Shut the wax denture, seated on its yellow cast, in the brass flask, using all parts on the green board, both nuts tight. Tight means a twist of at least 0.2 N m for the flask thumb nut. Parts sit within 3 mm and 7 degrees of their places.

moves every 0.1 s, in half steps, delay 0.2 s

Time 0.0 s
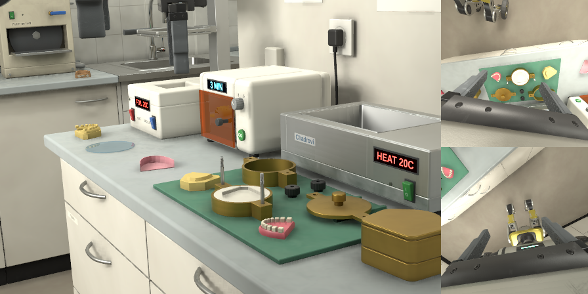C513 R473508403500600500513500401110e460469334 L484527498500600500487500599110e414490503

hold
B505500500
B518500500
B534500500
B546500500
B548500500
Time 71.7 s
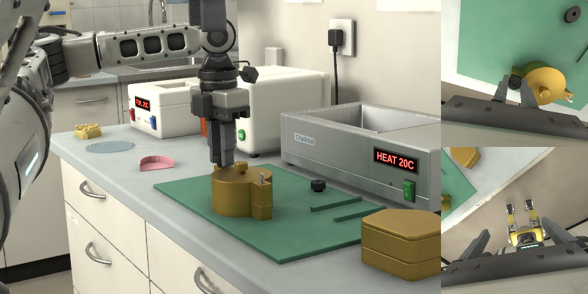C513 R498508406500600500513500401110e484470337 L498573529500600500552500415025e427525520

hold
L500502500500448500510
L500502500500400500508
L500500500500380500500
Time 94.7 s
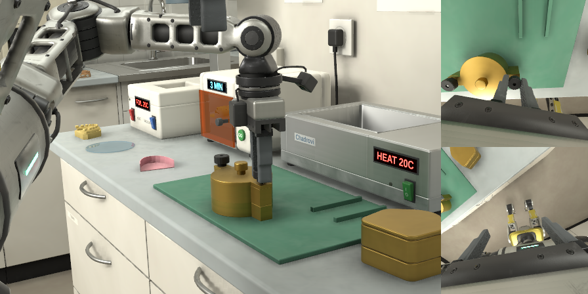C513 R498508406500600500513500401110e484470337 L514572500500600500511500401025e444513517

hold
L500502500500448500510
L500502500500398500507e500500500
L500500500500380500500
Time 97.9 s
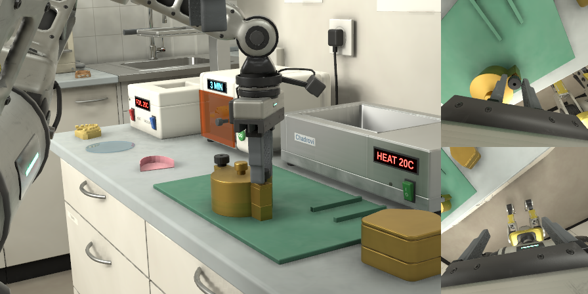C513 R498508406500600500513500401110e484470337 L514572500500600500465500406032e448487502

L500500500500550500500
L500500500500596500500
L500502500500618500500e489532527
L500502500500620500500
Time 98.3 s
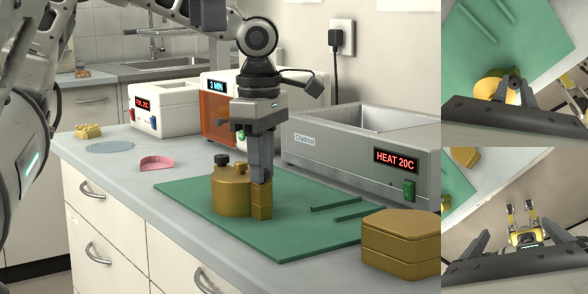C513 R498508406500600500513500401110e484470337 L514572500500600500443500418025e448489503

L500502500500620500500
L500502500500622500500
L500502500500622500500
L500500500500622500500
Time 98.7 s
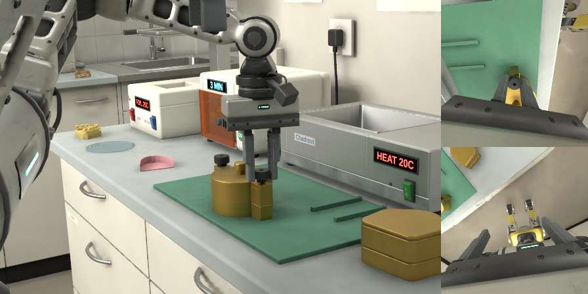C513 R498508406500600500513500401110e484470337 L514572500500600500400500492025e446496509

L500500500500622500500
L500502500500622500500
L500502500500622500500
L500502500500620500500
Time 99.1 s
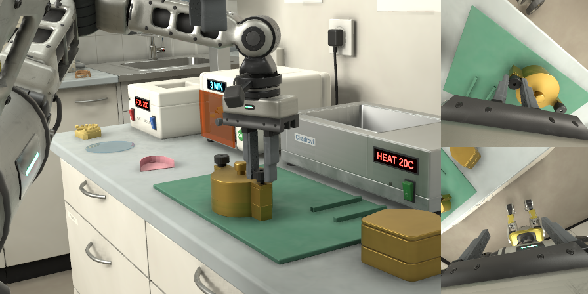C513 R498508406500600500513500401110e484470337 L514572500500600500441500581025e444504513

L500502500500620500500
L500502500500622500500
L500502500500622500500
L500502500500622500500
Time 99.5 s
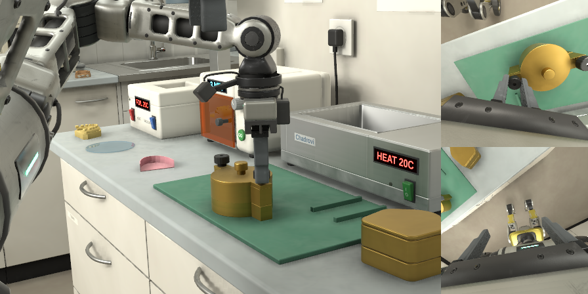C513 R498508406500600500513500401110e484470337 L514572500500600500515500599025e444507515

L500502500500622500500
L500502500500622500500
L500502500500622500500
L500502500500622500500
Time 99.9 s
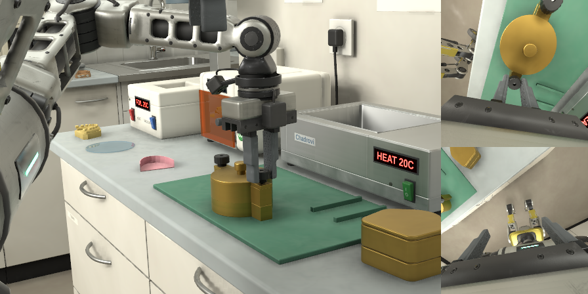C513 R498508406500600500513500401110e484470337 L514572500500600500592500540025e444511516

L500502500500622500500
L500502500500622500500
L500502500500622500500
L500502500500620500500
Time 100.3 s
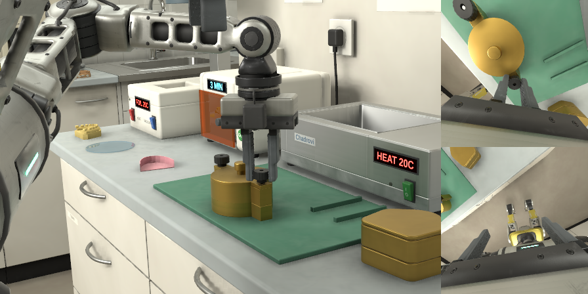C513 R498508406500600500513500401110e484470337 L514572500500600500593500463025e444512517

L500502500500620500500
L500502500500614500500
L500502500500572500500
L500502500500528500500
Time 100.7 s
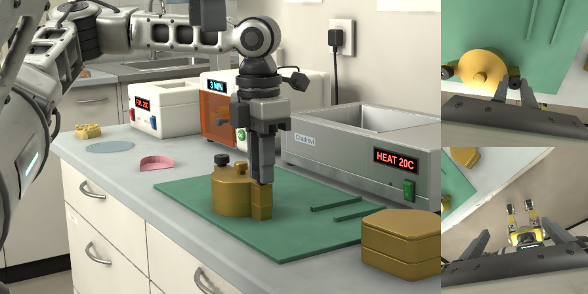C513 R498508406500600500513500401110e484470337 L514572500500600500531500405025e444513517

hold
hold
L500502500500450500510
L500502500500400500508e500500500
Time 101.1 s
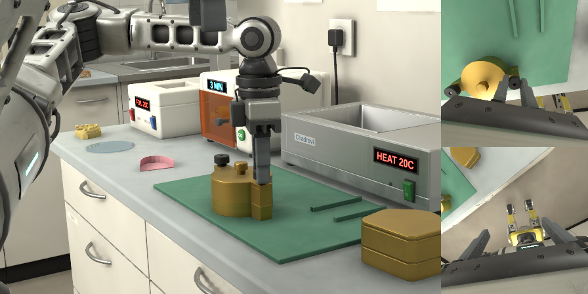C513 R498508406500600500513500401110e484470337 L514572500500600500509500400025e444514517

L500502500500378500500
L500500500500378500500
L500498500500378500500
L500498500500378500500
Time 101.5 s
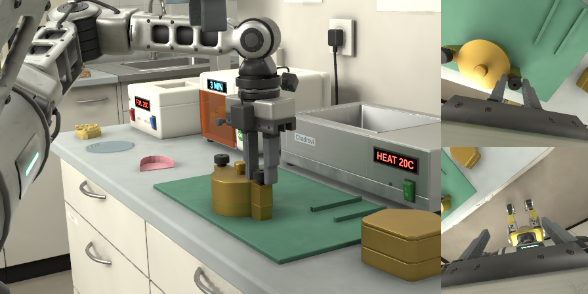C513 R498508406500600500513500401110e484470337 L514573500500600499578500437033e444513517

L500500500501378502500
L502500499501378502500
L500500500500378500500e500494497
L500498500500378500500
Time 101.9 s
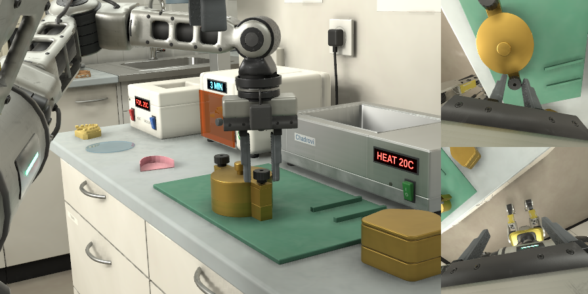C513 R498508406500600500513500401110e484470337 L514573500500600500599500511033e444511516

L500500500500380500500
L501500502500380500500
L500500500500378500500
L500500500500378500500
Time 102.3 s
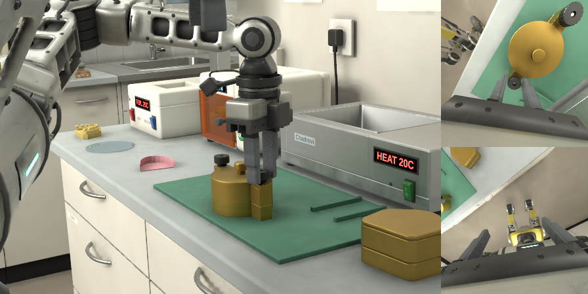C513 R498508406500600500513500401110e484470337 L514572500500600500554500584033e444509515

L500500500500378500500
L500500500500378500500
L500500500500378500500
L500500500500378500500
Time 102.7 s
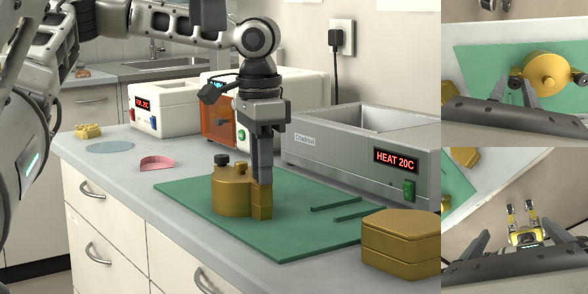C513 R498508406500600500513500401110e484470337 L514572500500600500468500595033e444505514

L500498500500380500500
L500500500500380500500
L500500500500378500500
L500500500500378500500
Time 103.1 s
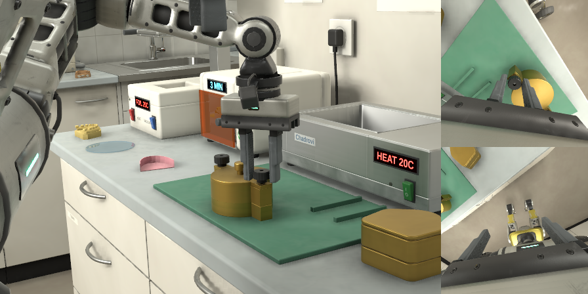C513 R498508406500600500513500401110e484470337 L514572500500600500406500534033e445500511

L500500500500378500500
L500500500500378500500
L500500500500378500500
L500498500500388500500
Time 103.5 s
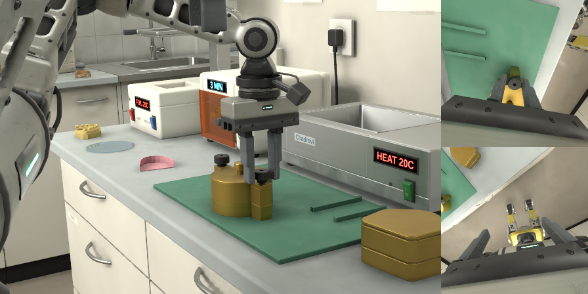C513 R498508406500600500513500401110e484470337 L514572500500600500415500447033e446494507

L500498500500430500500
L500500500500474500500
hold
hold
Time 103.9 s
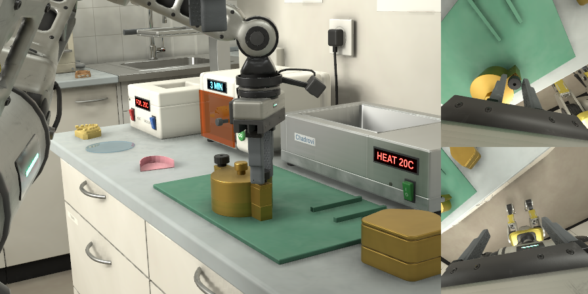C513 R498508406500600500513500401110e484470337 L514572500500600500465500406033e448488502

L499500498500550500480
L500500500500600500500
L500502500500620500500
L500502500500622500500
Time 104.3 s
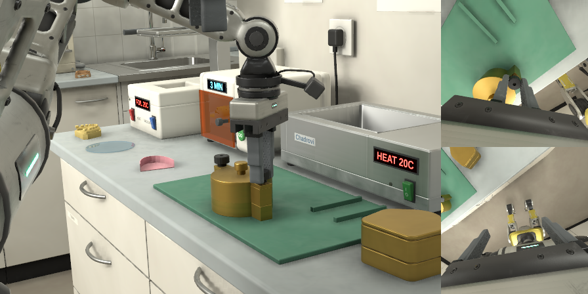C513 R498508406500600500513500401110e484470337 L514572500500600500443500418025e448489504

L500502500500622500500
L500502500500622500500
L500502500500622500500
L500502500500622500500
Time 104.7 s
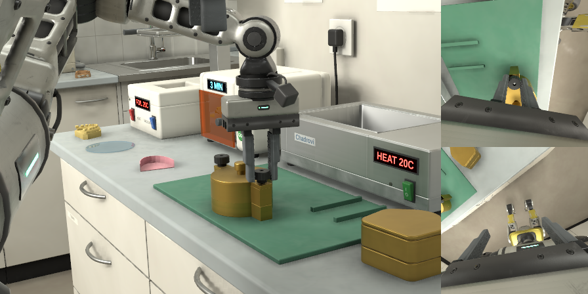C513 R498508406500600500513500401110e484470337 L514572500500600500400500493025e445497510

L500502500500620500500
L500502500500620500500
L500502500500622500500
L500502500500622500500
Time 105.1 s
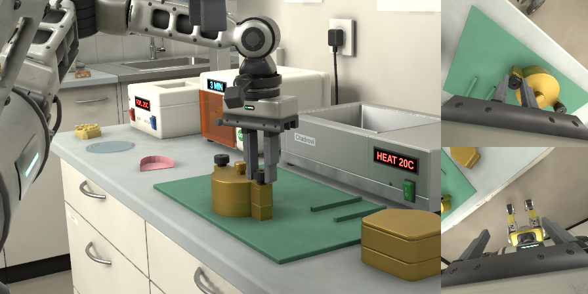C513 R498508406500600500513500401110e484470337 L514572500500600500440500580025e444504514

L500502500500622500500
L500502500500622500500
L500502500500622500500
L500502500500622500500
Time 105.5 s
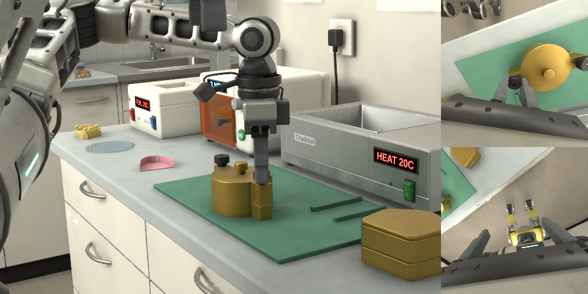C513 R498508406500600500513500401110e484470337 L514572500500600500515500599025e444508515

L500502500500622500500
L500502500500622500500
L500502500500622500500
L500502500500622500500
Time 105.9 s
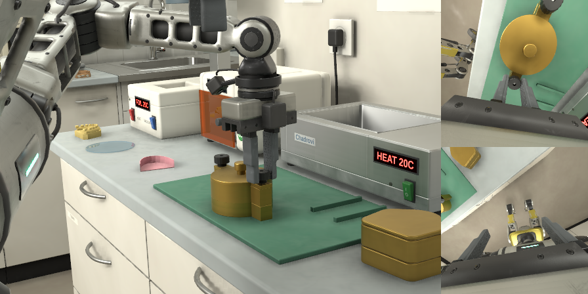C513 R498508406500600500513500401110e484470337 L514572500500600500587500550025e444510516

L500502500500620500500
L500502500500620500500
L500502500500622500500
L500502500500622500500
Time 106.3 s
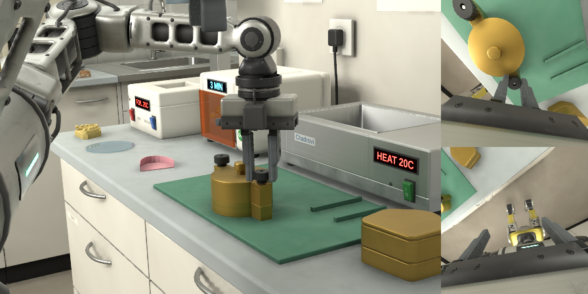C513 R498508406500600500513500401110e484470337 L514572500500600500593500464025e444512517

L500502500500622500500
L500502500500614500500
L500502500500572500500
L500502500500528500500
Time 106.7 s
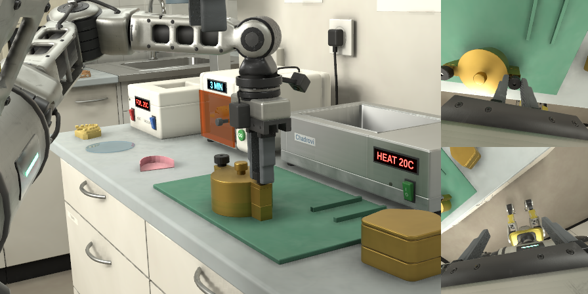C513 R498508406500600500513500401110e484470337 L514572500500600500530500405025e444514517

hold
hold
L500502500500450500510
L500502500500400500507e498500501
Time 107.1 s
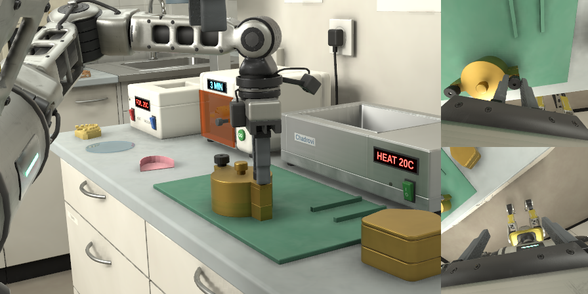C513 R498508406500600500513500401110e484470337 L514572500500600500509500400025e444514517

L500500500502378499500
L500500500500378500500
L500498500500378500500
L500498500500378500500
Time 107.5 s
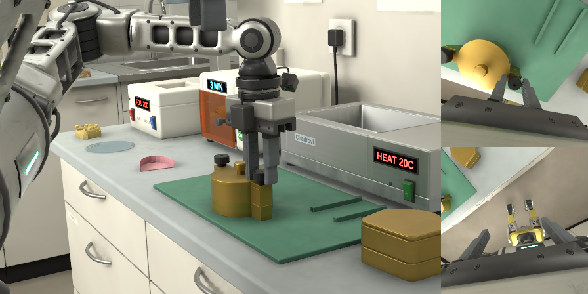C513 R498508406500600500513500401110e484469337 L514573500500600500570500429032e444514517

L502500499500378500500
L500500500500378500500
L500500500500378500500
L500500500500380500500e500494497
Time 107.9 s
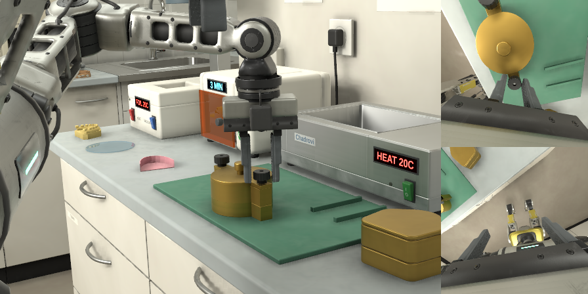C513 R498508406500600500513500401110e484469337 L514573500500600500599500511032e444511517

L500500500500380500500
L500500500500378500500
L500500500500378500500
L500498500500378500500
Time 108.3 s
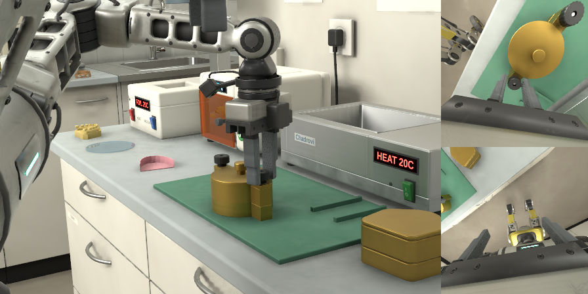C513 R498508406500600500513500401110e484470337 L514573500500600500554500584032e444509516

L500500500500378500500
L500500500500378500500
L500500500500380500500
L500500500500380500500
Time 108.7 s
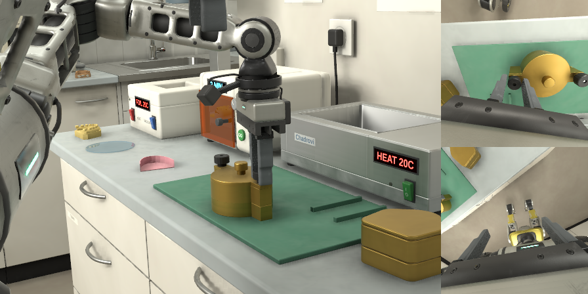C513 R498508406500600500513500401110e484470337 L514573500500600500457500590032e444504514

L500500500499378498500
L500500500499378498500
L500500500500378500500
L500498500500378500500
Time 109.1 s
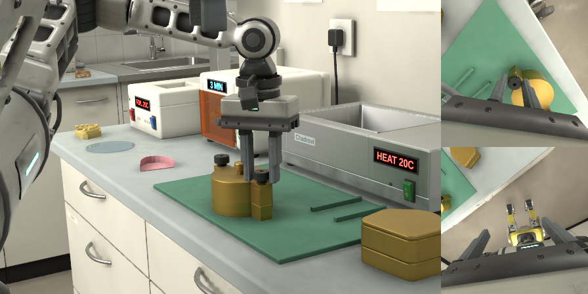C513 R498508406500600500513500401110e484470337 L514573500500600500403500523032e445500511

L500498500500378500500
L500500500500380500500
L500500500500380500500
L500500500500386500500
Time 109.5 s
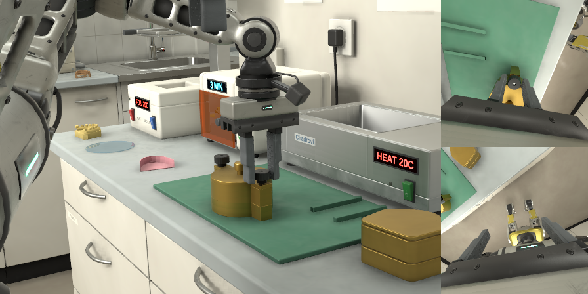C513 R498508406500600500513500401110e484470337 L514572500500600500415500447032e446495508

L500500500500428500500
L500500500500474500500
hold
L500500500500500500500
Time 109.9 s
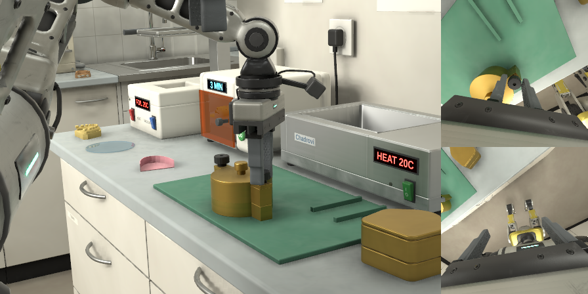C513 R498508406500600500513500401110e484470337 L514572500500600500464500407032e448489504

hold
L500500500500508500481
L500500500500550500500
L500500500500596500500
L500500500500618500500
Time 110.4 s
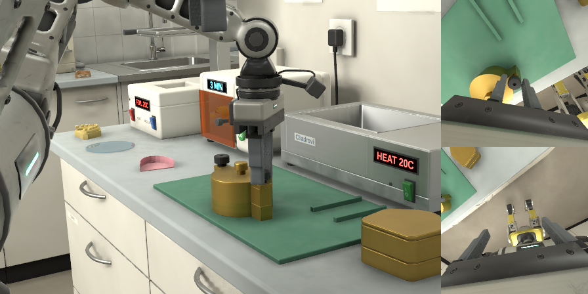C513 R498508406500600500513500401110e484470337 L514572500500600500459500409025e447491505

L500500500500620500500e492530522
L500500500500622500500
L500500500500622500500
L500500500500622500500
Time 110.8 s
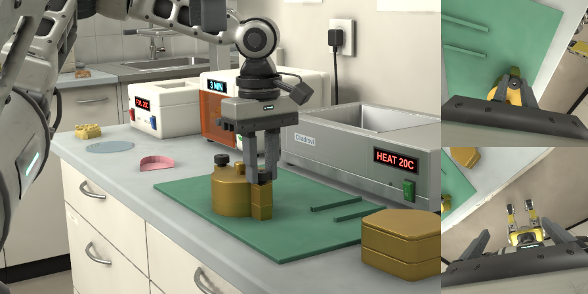C513 R498508406500600500513500401110e484470337 L514572500500600500408500460025e446496509

L500500500500622500500
L500500500500620500500
L500500500500620500500
L500500500500622500500
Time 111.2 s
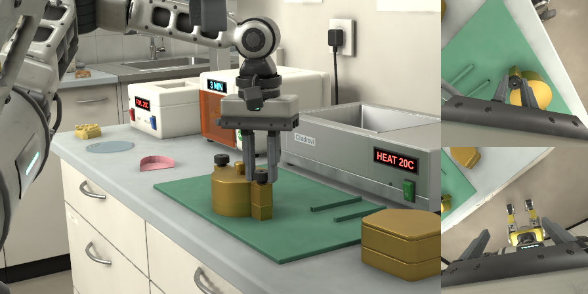C513 R498508406500600500513500401110e484469337 L514573500500600500412500547025e444502513

L500500500500622500500
L500500500500622500500
L500502500500622500500
L500502500500622500500
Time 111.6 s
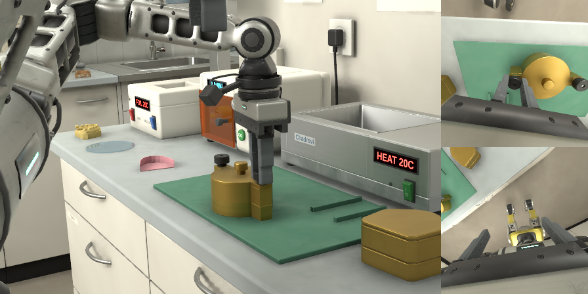C513 R498508406500600500513500401110e484469337 L514573500500600500481500598025e444507515

L500502500500622500500
L500502500500622500500
L500502500500622500500
L500502500500622500500
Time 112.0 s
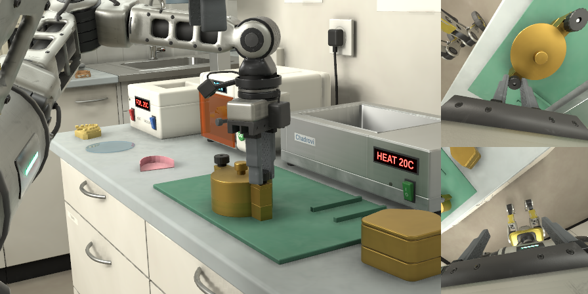C513 R498508406500600500513500401110e484469337 L514573500500600500565500576025e444510516

L500502500500620500500
L500502500500620500500
L500502500500622500500
L500502500500622500500
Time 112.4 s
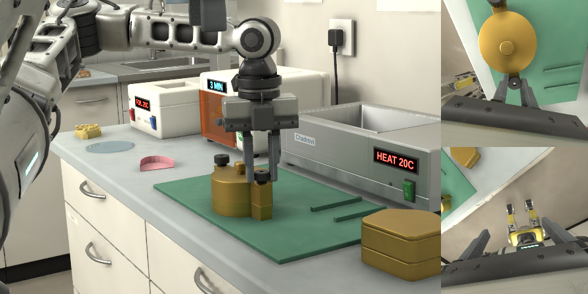C513 R498508406500600500513500401110e484469337 L514573500500600500600500497025e444512517

L500502500500622500500
L500502500500622500500
L500502500500614500500
L500502500500572500500
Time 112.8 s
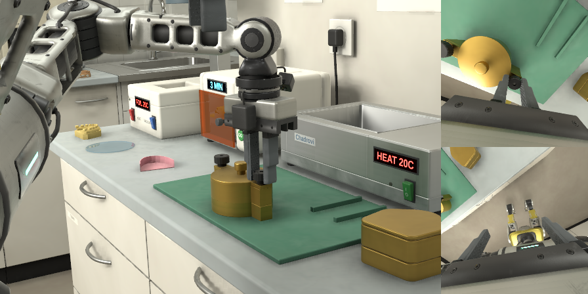C513 R498508406500600500513500401110e484469337 L514573500500600500560500420025e444513517

L500502500500528500500
hold
hold
L500502500500450500510e498504501
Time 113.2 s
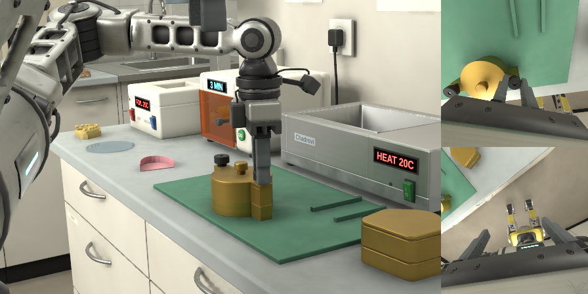C513 R498508406500600500513500401110e484469337 L514573500500600500509500400025e444514517

L500502500500400500507
L500502500500378500500
L502498499502378499500
L500498500500378500500
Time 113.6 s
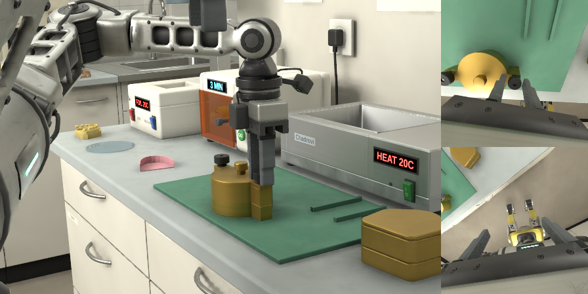C513 R498508406500600500513500401110e484470337 L514573500500600500543500410032e444514517

L500498500500378500500
L501500502500378500500e502496499
L500500500500378500500
L500500500500378500500
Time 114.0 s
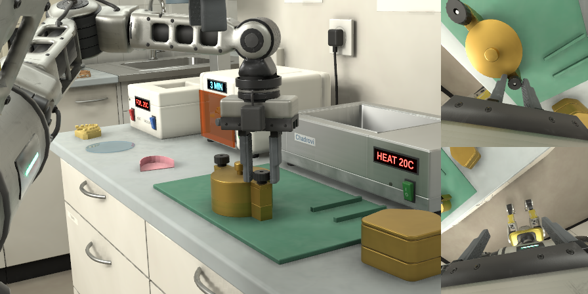C513 R498508406500600500513500401110e484470337 L514573500500600500597500477032e444512517

L500498500500380500500
L500500500500380500500
L500500500500378500500
L500500500500378500500
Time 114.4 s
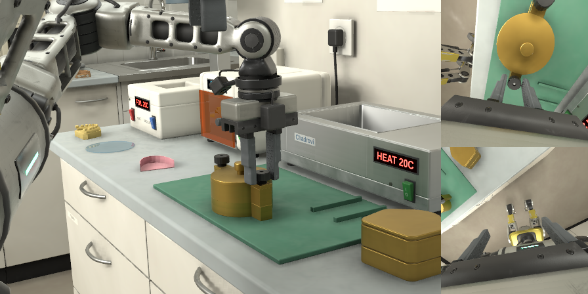C513 R498508406500600500513500401110e484469337 L514573500500600500579500562032e444510516

L500500500500378500500
L500500500500378500500
L500500500500378500500
L500500500500378500500
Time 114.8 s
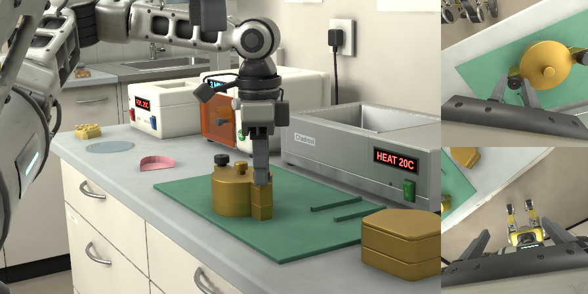C513 R498508406500600500513500401110e484469337 L514573500500600500501500600032e444507515

L500500500500378500500
L500500500500380500500
L500500500500380500500
L500500500500378500500
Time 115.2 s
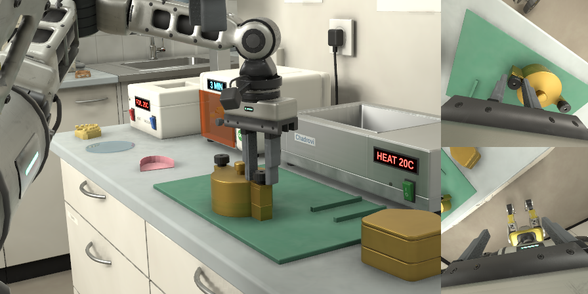C513 R498508406500600500513500401110e484469337 L514573500500600500422500563032e445502513

L500500500499378498500
L500500500500378500500
L500500500500378500500
L500500500500378500500
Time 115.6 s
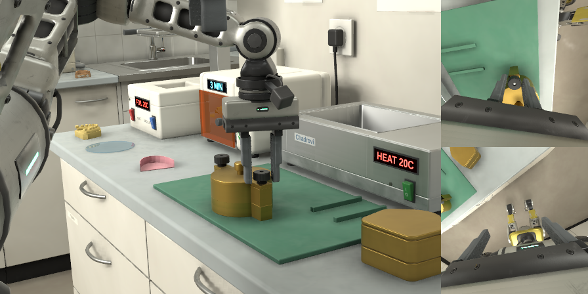C513 R498508406500600500513500401110e484469337 L514573500500600500402500479032e446497510

L500500500500388500500
L500498500500430500500
L500498500500474500500
hold
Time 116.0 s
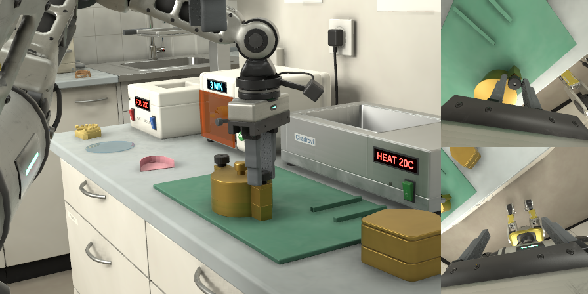C513 R498508406500600500513500401110e484469337 L514573500500600500454500411032e447490505

hold
L500502500500548500481
L500502497500598500500
L500502500500618500500
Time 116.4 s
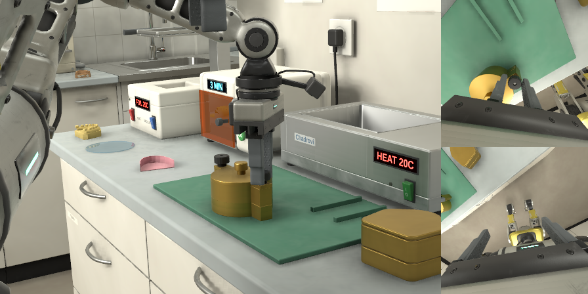C513 R498508406500600500513500401110e484469337 L514573500500600500461500408032e447491505

L500500500500618500500
L500500500500618500500
L500500500500618500500
L500500500500618500500
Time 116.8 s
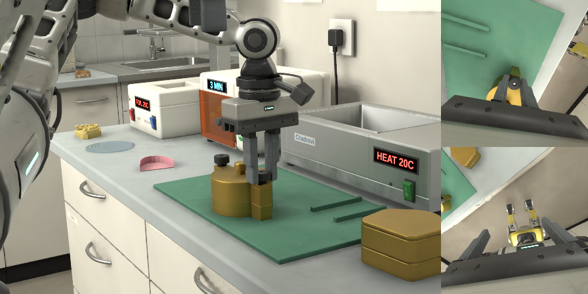C513 R498508406500600500513500401110e484469337 L514573500500600500409500458024e446496509

L500500500500620500500
L500502500500620500500
L500502500500618500500
L500502500500618500500
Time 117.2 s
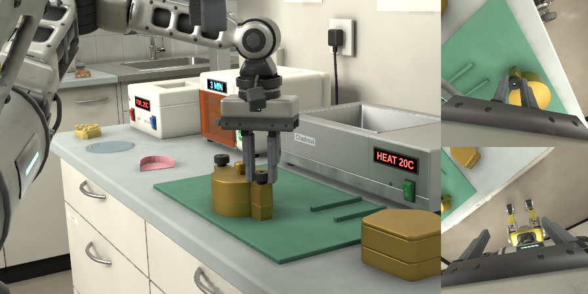C513 R498508406500600500513500401110e484469337 L514573500500600500410500543024e445502513

L500502500500618500500
L500502500498618501500
L500502500498620501500
L500502500500620500500
